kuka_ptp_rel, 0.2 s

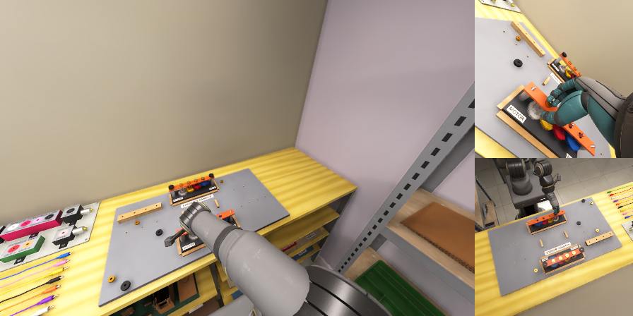R joints 12 -18 34 136 -9 24 30, 393 126 100, 2 0 -100, 100 2 2, 19, tips 13 23 105, 20 54 105, 5 54 105. Torso joints 508. Base. Camera 18 121 625, 76 -35 -55, -42 -91 0

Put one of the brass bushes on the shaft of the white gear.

PTP_REL {A1 0.52, A2 0.44, A3 0.62, A4 0.05, A5 -0.58, A6 -0.43, A7 0.63}
GRIP(20.2)
